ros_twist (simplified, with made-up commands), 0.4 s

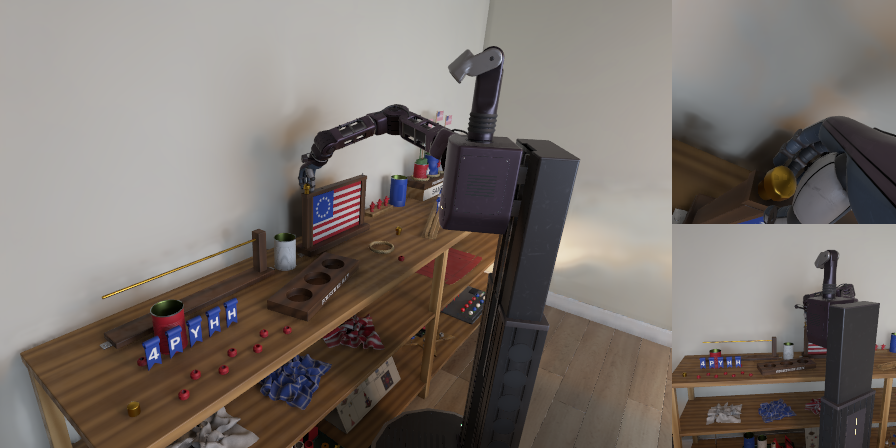R 564 -322 258, 0 1 -100, 69 -73 0, 33, tips 7 17 103, 20 63 105, 3 63 105, -11 60 102, -23 62 92. Base. Camera 229 1104 701, 15 -92 -37, -99 -17 3

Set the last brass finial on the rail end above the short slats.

twist: {linear: {x: 0.003, y: 0.004, z: 0.028}, angular: {x: 0.00, y: 0.00, z: 0.00}}
gripper: {position: 0.037}
thumb: {thumb_x: 0.005, thumb_y: 0.004, thumb_z: 0.002}
index: {index_x: -0.004, index_y: -0.002, index_z: 0.000}
middle: {middle_x: 0.000, middle_y: 0.000, middle_z: 0.000}
ring: {ring_x: 0.000, ring_y: 0.000, ring_z: 0.000}
little: {little_x: 0.000, little_y: 0.000, little_z: 0.000}
cmd_vel: {linear: {x: 0.000, y: 0.000}, angular: {z: 0.000}}
